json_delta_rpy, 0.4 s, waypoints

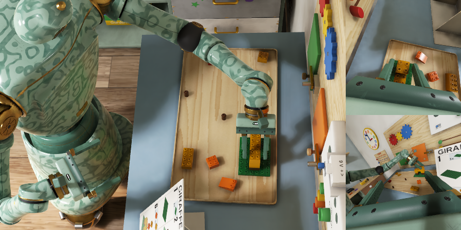R 442 -178 979, 48 88 -7, 86 -48 -17, 110. L 741 106 808, 29 -57 -77, -90 -45 -1, 48. Base. Camera 1046 -553 2356, -33 37 -87, 84 53 -10

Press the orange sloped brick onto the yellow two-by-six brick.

{"right": {"position": {"x": 0.0, "y": 0.3, "z": -0.2}}, "left": {"position": {"x": 0.8, "y": -1.4, "z": 13.5}, "rotation": {"roll": 0.0, "pitch": 0.1, "yaw": 0.3}}, "base": {"forward": -0.1, "left": 0.1, "turn_left": 0.0}}
